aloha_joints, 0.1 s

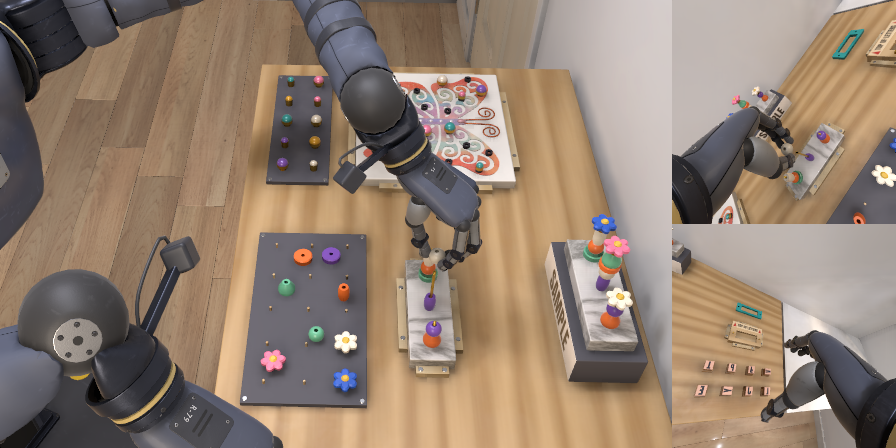R joints 96 45 -75 102 -113 87 -125, 588 -185 243, 0 0 -100, 100 0 0, 96, tips 15 -12 123, 21 106 124, 4 106 125, -13 107 122, -28 104 102. L joints 106 48 -110 97 69 -56 56, 627 232 125, 0 0 -100, -100 3 0, 13, tips 15 -32 124, 24 -59 125, 6 -60 125, -10 -42 56, -22 -42 51. Torso joints 620. Camera 782 -426 890, -28 62 -73, 91 41 0
[1.843, 0.841, -1.924, 1.695, 1.202, -0.982, 0.984, 0.13, 0.015, -0.032, 0.124, 0.024, -0.059, 0.125, 0.006, -0.060, 0.125, -0.010, -0.042, 0.056, -0.022, -0.042, 0.051, 1.673, 0.783, -1.315, 1.787, -1.968, 1.517, -2.177, 1.00, 0.015, -0.012, 0.123, 0.021, 0.106, 0.124, 0.004, 0.106, 0.125, -0.013, 0.107, 0.122, -0.028, 0.104, 0.102, 0.620]

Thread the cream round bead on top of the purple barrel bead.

[1.831, 0.817, -1.920, 1.643, 1.276, -0.997, 0.927, 0.00, 0.016, -0.042, 0.121, 0.023, -0.053, 0.124, 0.006, -0.056, 0.123, -0.011, -0.042, 0.056, -0.021, -0.041, 0.051, 1.672, 0.783, -1.315, 1.784, -1.969, 1.516, -2.178, 1.00, 0.015, -0.012, 0.123, 0.021, 0.106, 0.124, 0.004, 0.106, 0.125, -0.013, 0.107, 0.122, -0.028, 0.104, 0.102, 0.620]
